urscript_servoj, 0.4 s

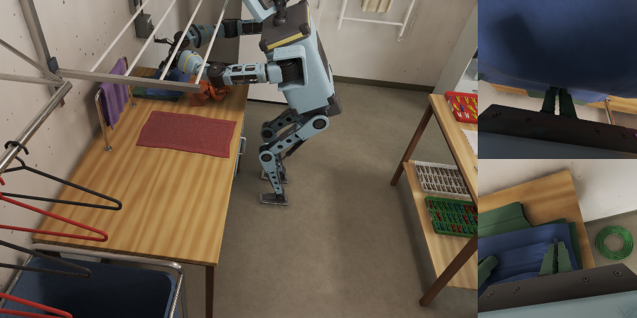R joints 107 9 -78 51 54 -69 46, 744 -92 838, 47 0 -88, -2 -100 -1, 5. L joints 104 3 -74 48 45 -68 -134, 749 53 837, 53 1 -85, 1 100 2, 9. Torso joints 371. Base. Camera 175 1843 1994, 4 -73 -69, -99 -11 6
servoj([1.8619, 0.1489, -1.3645, 0.8896, 0.9494, -1.1981, 0.8105]) # right
rq_move(242) # right
servoj([1.8186, 0.0504, -1.2921, 0.8363, 0.7890, -1.1835, -2.3335]) # left
rq_move(235) # left
set_torso([0.371])
set_base([0.000, 0.000, 0.0000])

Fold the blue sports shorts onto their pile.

servoj([1.8751, 0.1820, -1.3702, 0.9546, 0.8642, -1.1495, 0.8728]) # right
rq_move(246) # right
servoj([1.8339, 0.0668, -1.3021, 0.8595, 0.7301, -1.1482, -2.2932]) # left
rq_move(243) # left
